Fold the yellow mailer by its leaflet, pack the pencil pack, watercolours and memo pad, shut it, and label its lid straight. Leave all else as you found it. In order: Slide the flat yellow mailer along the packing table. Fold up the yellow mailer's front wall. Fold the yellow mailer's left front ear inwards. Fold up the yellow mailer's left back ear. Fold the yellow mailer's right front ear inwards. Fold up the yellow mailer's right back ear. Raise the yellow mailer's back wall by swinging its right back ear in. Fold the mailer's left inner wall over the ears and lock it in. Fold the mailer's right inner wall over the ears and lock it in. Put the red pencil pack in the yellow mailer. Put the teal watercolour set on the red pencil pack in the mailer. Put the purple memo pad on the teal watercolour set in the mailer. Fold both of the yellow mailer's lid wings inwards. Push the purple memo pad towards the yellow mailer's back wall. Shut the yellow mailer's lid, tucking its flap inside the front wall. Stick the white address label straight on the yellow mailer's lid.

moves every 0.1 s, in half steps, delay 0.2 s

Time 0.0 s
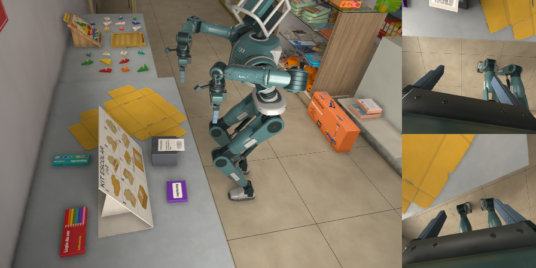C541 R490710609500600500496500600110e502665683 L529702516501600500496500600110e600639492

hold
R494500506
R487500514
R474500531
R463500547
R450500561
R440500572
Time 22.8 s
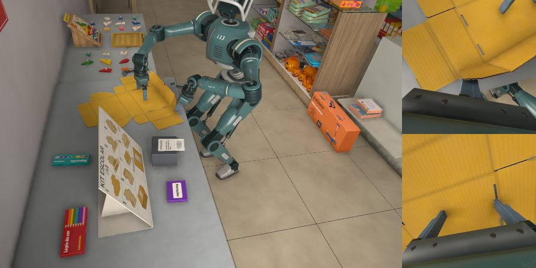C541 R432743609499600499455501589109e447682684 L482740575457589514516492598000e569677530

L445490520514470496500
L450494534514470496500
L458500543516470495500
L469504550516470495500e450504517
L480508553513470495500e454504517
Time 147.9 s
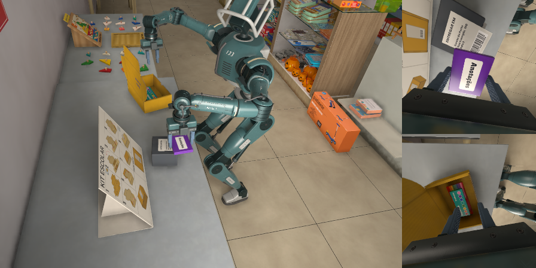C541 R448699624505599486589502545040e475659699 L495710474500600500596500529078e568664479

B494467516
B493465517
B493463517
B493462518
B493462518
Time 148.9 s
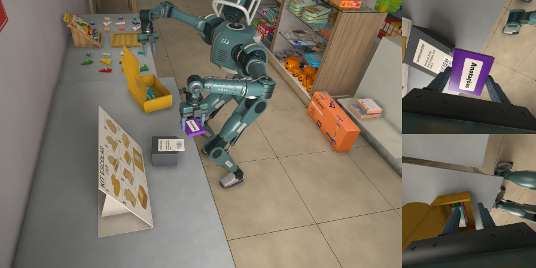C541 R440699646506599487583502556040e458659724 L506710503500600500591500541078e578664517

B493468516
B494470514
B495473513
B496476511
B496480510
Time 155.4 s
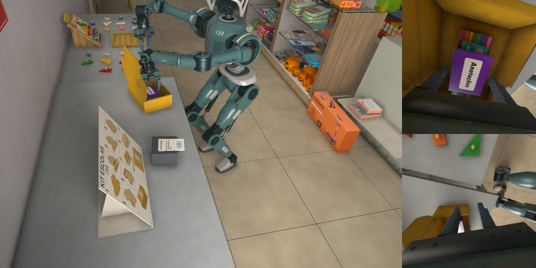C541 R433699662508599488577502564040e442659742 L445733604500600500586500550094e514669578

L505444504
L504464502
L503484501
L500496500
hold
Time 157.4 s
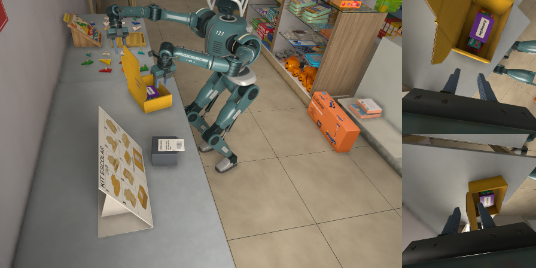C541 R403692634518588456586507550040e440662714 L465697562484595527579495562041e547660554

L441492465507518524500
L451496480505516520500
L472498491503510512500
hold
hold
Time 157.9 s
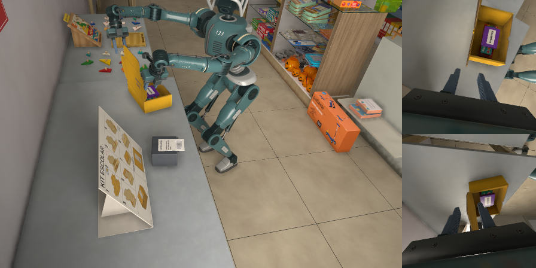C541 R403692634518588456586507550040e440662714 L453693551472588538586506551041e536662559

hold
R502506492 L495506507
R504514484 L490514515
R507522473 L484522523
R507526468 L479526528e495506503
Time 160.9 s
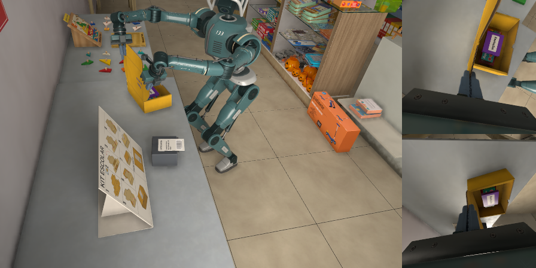C541 R408698628513588454591507540002e439665717 L450700559466588534579507560002e541665556

R518500503497538499500e502486536 L511500515502462503500e540490486
R519500501497540499500 L511500515502462503500e537494488
R519500501498540501500 L511502515502462503500
R518502499497538502500 L510502517502462503500
R518502499496538500500 L508502518502462503500
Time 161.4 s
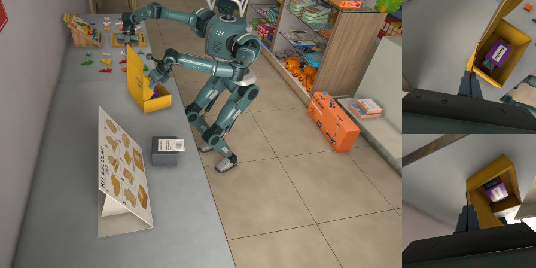C541 R413698629496586449600508506002e440663728 L454700563454586521553508584002e553664551

R520502498496538500500 L507502517503462505500
R519502496497538502500 L506502518503462505500
R518502494497538502500 L506502518501462506500
R518502494494538501500 L504504519501462506500
R519502493494538501500 L504504519502464508500e495488503
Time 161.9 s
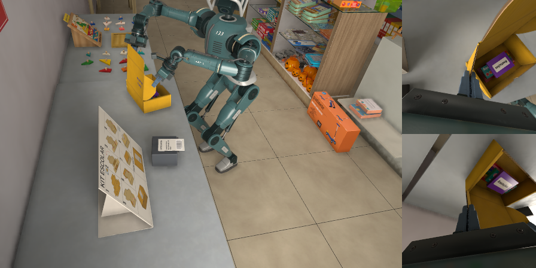C541 R418699629478583449595508470002e440659732 L456701568445584505520507598002e559662550

R518502492494538501500 L502504520502464508500e493486504
R517504490494538501500 L502504520504462507500
R516504491492538502500e501486469 L500504521504462507500
R515504489492538502500 L500504521503464510500
R516502488492538502500 L500506521503464510500
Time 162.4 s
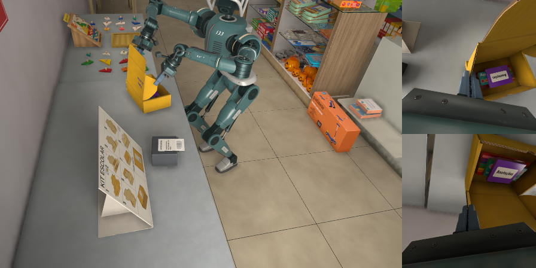C541 R423700627460580455579505439002e441657727 L457702573442580486484506599002e557660551

R515506489492536502500 L498508520505464509500
R515506489490536503500 L498508520506464510500
R515504489490536503500 L498506520504466511500
R510502490492528502500 L497504515503472510500
R507502492494520501500 L497504511503482505500
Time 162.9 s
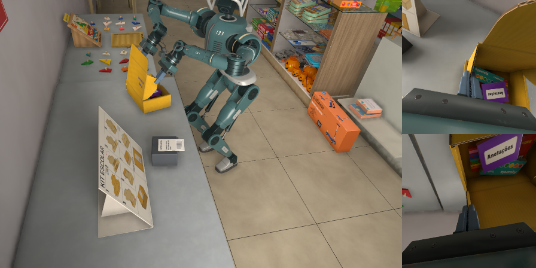C541 R427701625444575465553500415002e441655717 L457703578443575467451501587002e549659553

L500502507502490503500
hold
hold
hold
R504504502499500503500 L502506503499502503500
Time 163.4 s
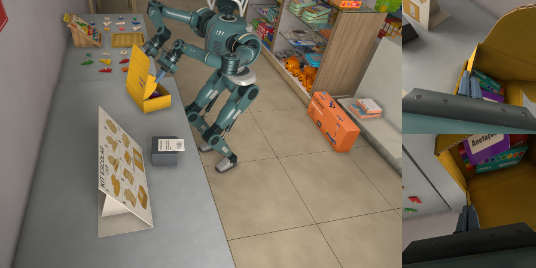C541 R429702623438573471539496408002e442655712 L456703580445573459437497578002e544659555

R506506503496502509500 L505510504496502509500
R510512506493500516500 L510514506492502514500
R513514506490500519500e500502500 L514518508489502518500
R514518508490498522500 L514520508489502520500e509512495
R513518506490498522500 L516520507489504520500e509516495
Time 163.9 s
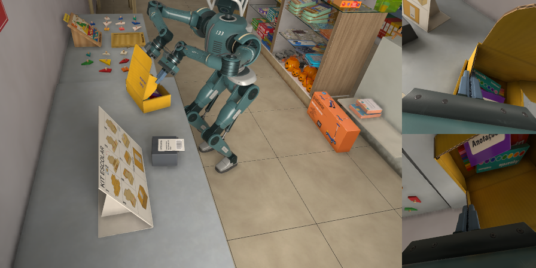C541 R430703624434568468539495408002e441656712 L457705581441568457438496578002e545661554

R511518507491496521500 L513520506488504519500e506520494
R511520507492496523500 L513522506487506517500
R509520508494494522500 L512522505485506518500
R509520508495494524500 L514522504484508516500
R507518508497492523500 L513520502483510514500
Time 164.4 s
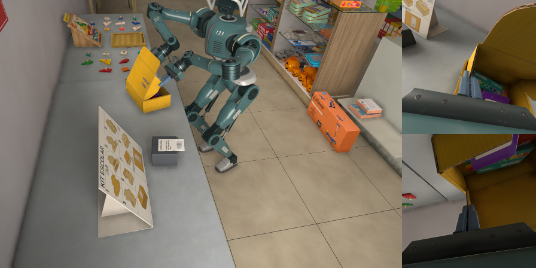C541 R433709626423550460542494410002e441659711 L461710582428550451441494581002e547666553

R506518506499490522500 L510520501485510513500
R505516504498492517500e504486484 L507516500487508510500
R504510502500494512500e512462472 L505512501491506505500
R503502501e510468478 L504506502495504503500
R502500499502500503500e505486488
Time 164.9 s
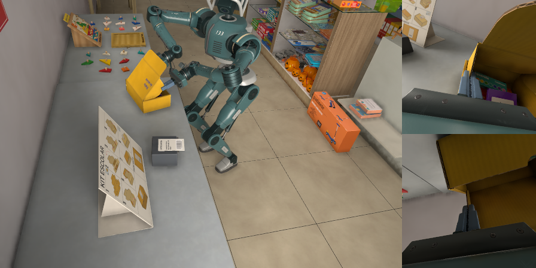C541 R435714629419533452550498413002e441662710 L464715583419533451448499585002e549672552

hold
hold
L499500503499502498540
L499500503499502498540
L499502503499502498540
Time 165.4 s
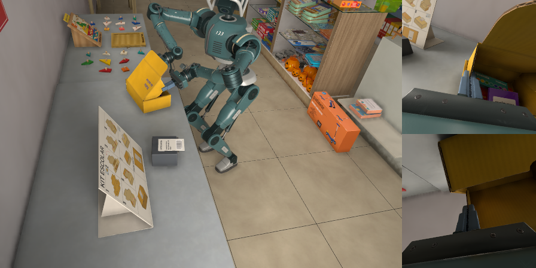C541 R435714629418531452550499414002e442658707 L464715583418531451448499586002e549673552

L499502503500502500540
L499502503500502500540
R499500498 L499502503499504498540
L499500503499502498540
L501500497500500500540
L501500497500500500540
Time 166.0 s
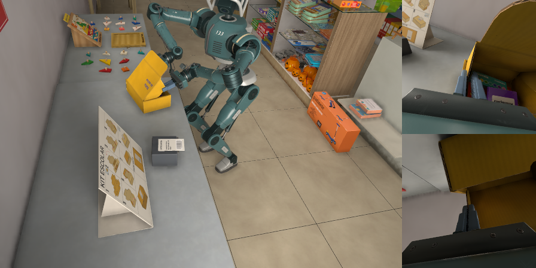C541 R435714629418532452551499414002e442658707 L464716583418531452449500586016e549673552

L501500497500500500540
L499500498500500500540
L500500500500500500540
L500500500500500500540
L500500500500500500535
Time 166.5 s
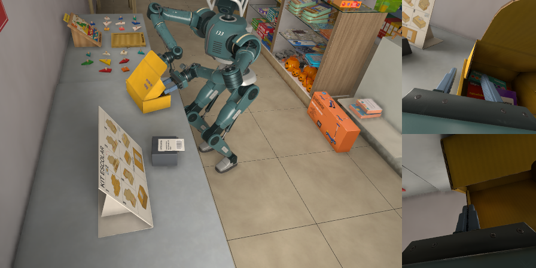C541 R435714629419532452551500414002e442657707 L464716583418531452449499586061e550673552

hold
hold
hold
hold
hold
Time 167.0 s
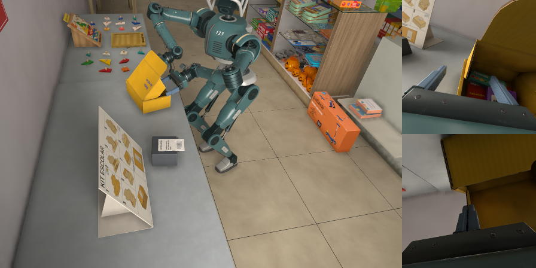C541 R435714629419532452551500414002e442657707 L464716583418531452449499586101e550674552

L505500504499500498500
L509502508501500497500
L523506519505498493500e492494502
L533510529507498489500e487494505
L536510539508498486500e482496506
L531510542511498482500e475500510
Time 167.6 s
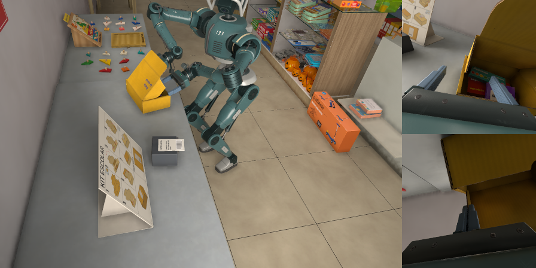C541 R435714629418532452551500414002e442657707 L468716586420535452448500586101e549673552

Re501502497 L510506550511498480500e460494519
L488502555513498479500e446490527
L472500555515498478500e442488531
L466502550515500478500
L460512530515500475500
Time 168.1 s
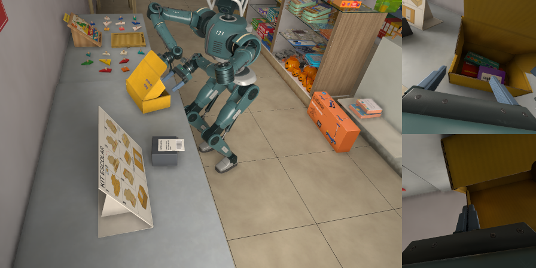C541 R435714629418532452551500414002e442657707 L470718599428553455447500585101e540672556

L458522508516500472500
L459526494515502475500
L464530486513502479500
L468530484510500481500
L472530484506500483500
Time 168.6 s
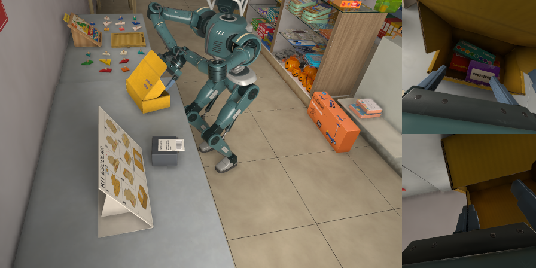C541 R435714629418532452551500414002e442657707 L460723603443574464447500585101e532671561

L479522487505500488500
L486516492503500494500
L494508497
Le498494501
hold
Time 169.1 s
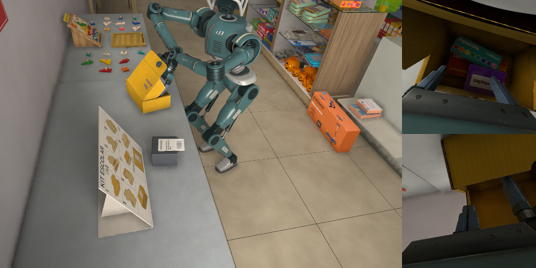C541 R435714629418532452551500414002e442657707 L454729600452582468447502585101e530673562

hold
L493508492499502498500
L487514485499504498500
L485516481500504500500
L486514483500504500500
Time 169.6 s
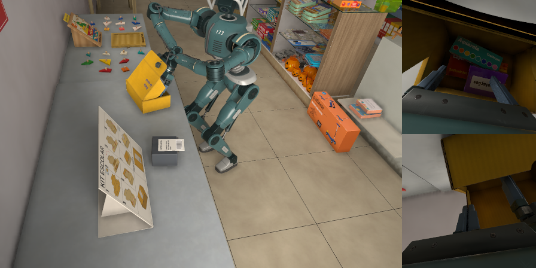C541 R435714629418532452551500414002e442657707 L453730599452582468448503585101e530673562

L490508490
hold
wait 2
L499502498
L496504498499500503500
L494506494498500504500
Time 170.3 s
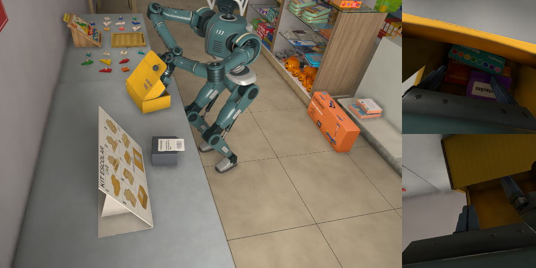C541 R435714629418532452551500414002e442657707 L450732596451582470450502587101e530674562

L493506495496498505500
L492506493
L492506493497500502500
L492504493495500503500
L491502492496498505500
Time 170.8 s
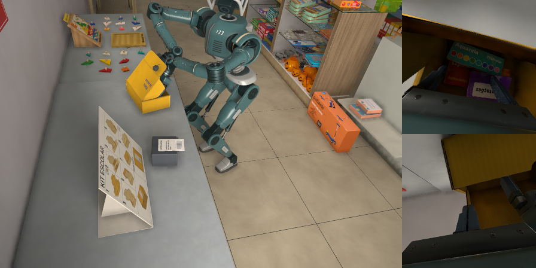C541 R435714629418532452550500414002e442657707 L449732595449580469450501587101e530675562

L488502491496498505500
L488500491493498504500
L489498493493500504500
L489498493496500505500
L489498493
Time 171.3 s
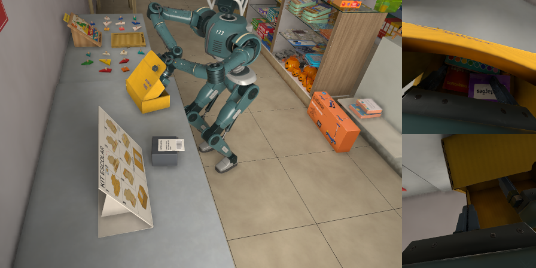C541 R435714629418532452550500414002e442657707 L446732594445577467450502586101e530675562

hold
L497500499498500501500
hold
L500502500
Re503488494 L503498501500500500468
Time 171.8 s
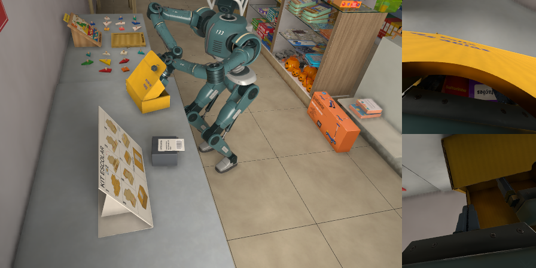C541 R435714629418532452550500414002e442657706 L444731592443575465450502587101e530676562

L505492501
L509482504499500503500
L519474510498500504500
L530470512498500504500
L538468517500500504500
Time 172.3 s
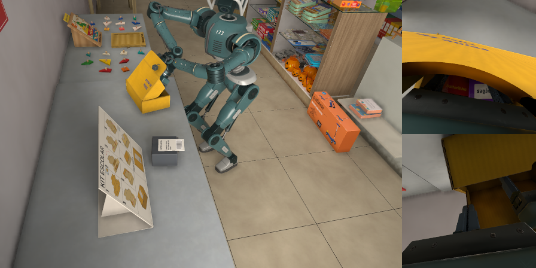C541 R435714629418532452550500414002e442656706 L445729593442574465450502587080e531675562

L546468520501500506500
L550468522500500507500e517482490
L556470521497500506500
L562472519496502505500
L570470508493508500500
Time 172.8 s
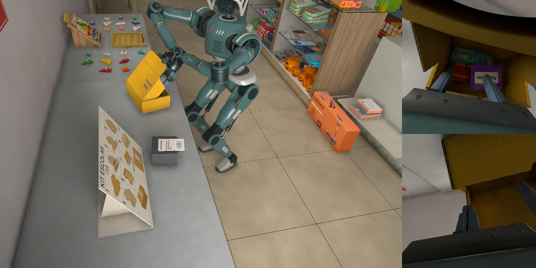C541 R435714629418532452550500414002e442656706 L456721598438571465450500587069e535672558

L575464494485516490500
L571456475482526481500
L557448458479534473500e584444474
L532442447478538466500e580442482
L503434441481542463500e560454493
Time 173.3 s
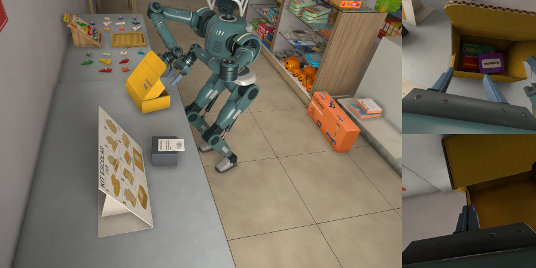C541 R435714629418532452551500414002e442656706 L475712598438570465461511592069e547665553

L483428438482544462500
L478422439482546462500
L475424445484550461500
L470430453486552460500
L463436468489556460500
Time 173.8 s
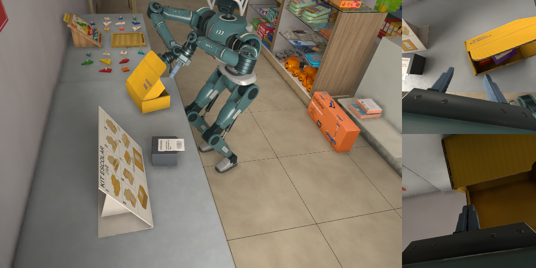C541 R435714629418532452550500414002e442656706 L476693583451584474506532594069e561653551

L455444487493558460500
L445460513498558460500
L437480539505554460500
L433496560508548463500e387484577
L434506570510542466500e390492589
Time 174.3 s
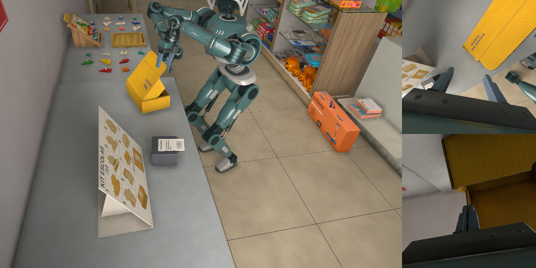C541 R435714629418532452550500414002e442656706 L465677577475596488562525574069e546645558

L442516575508530474500e407504586
L452528576504516486500e432510570
L463530568502506496500
L475526552
L486516531
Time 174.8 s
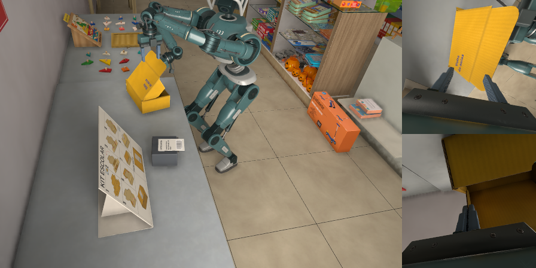C541 R435714629418532452550500414002e442655706 L449680595500600500587500550069e519644580

L495506515
hold
L499500498
L499500498
L500504500
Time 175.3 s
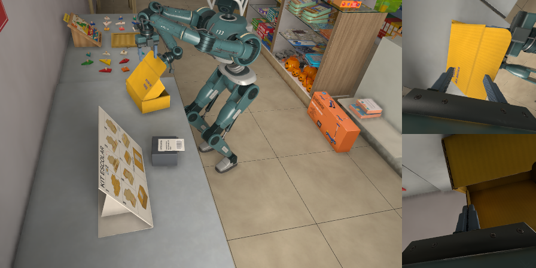C541 R435714629418532452550500414002e442655706 L445683603500600501587500550069e515646584

L503510501
L505518501
L509524504
L511528507
L515528510
L517532509
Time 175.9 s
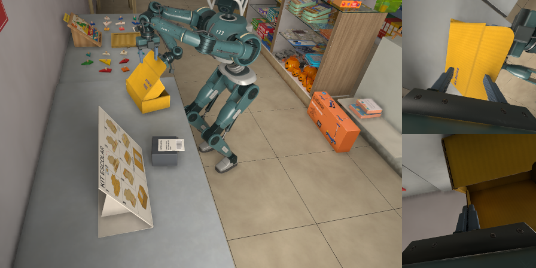C541 R435714629418532452550500414002e442655706 L446687603500600501587500550069e516648582

L515534510
L511538507
L507542505e505512488
L504542502498500501500
L498540501498500504500
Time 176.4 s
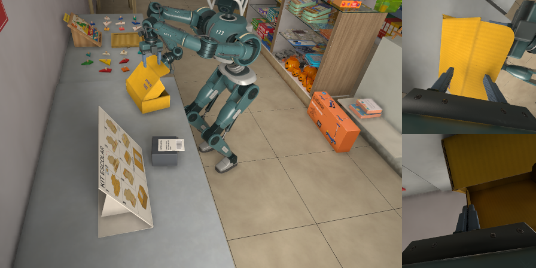C541 R435714629418531452551500414002e442656705 L450694605500600501587499550068e518651577

L497536499498500504500
L496530498498500504500
L496520498498500504500
L497512499
hold
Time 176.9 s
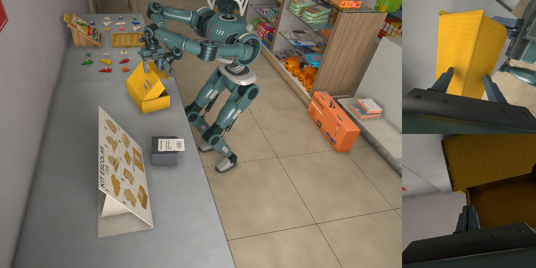C541 R435715629418532452550501414002e442656705 L450702605498600500587502550068e519654575

hold
hold
R500496500498498501540
R500498500498498501540
R503500501498500501540
hold
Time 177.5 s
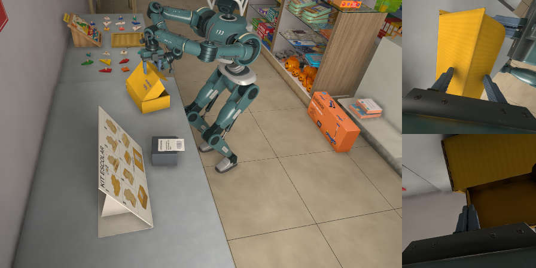C541 R435714629418531452551501414006e442655706 L449703605497600499587503550069e519654575

hold
hold
hold
hold
R503502501501500497500
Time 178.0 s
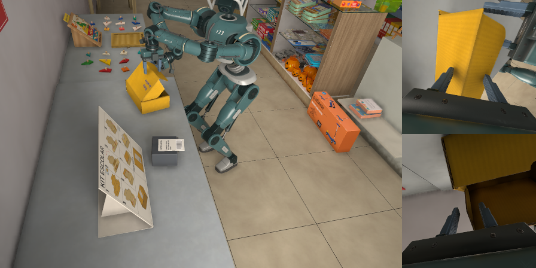C541 R435714629418530452551500414045e442656705 L449703605497600499587503550069e519654575

R507504505502500496500
R519508512506500490500
R533512520509502483500
R538512529516500479500e500484516
R532508535524496477500e500470532
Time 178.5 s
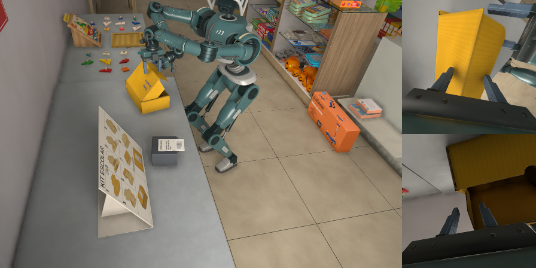C541 R438715631420536453550500414046e442656706 L449704605497600499587503550069e519655575

R515500542532490475500e502460559
R496494549542482473500e509444583
R484492544545472474500
R480494530540460477500
R479498512530446480500
